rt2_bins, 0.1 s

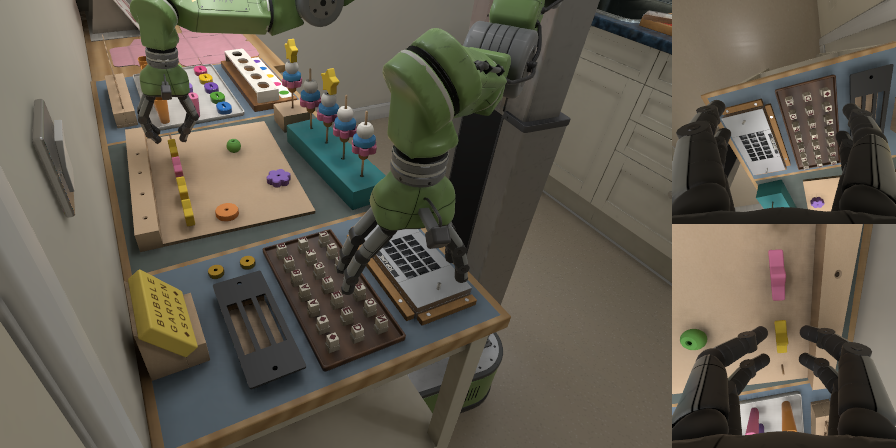R 604 -168 80, 11 1 -99, 99 1 11, 35, tips 18 -25 147, 18 26 146, -18 26 146, -18 -26 146. L 347 424 148, 0 0 -100, 98 -18 0, 126, tips 18 74 147, 18 -74 147, -18 -74 147, -18 74 147. Base. Camera 581 799 576, -27 -72 -64, -94 34 2

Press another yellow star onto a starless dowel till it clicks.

0 128 127 121 128 128 129 196 128 128 128 128 128 128 128 128 128 128 128 128 128 128 128 128 128 128 0 128 128 128 128 128 128 128 128 128 128 128 128 128 128 128
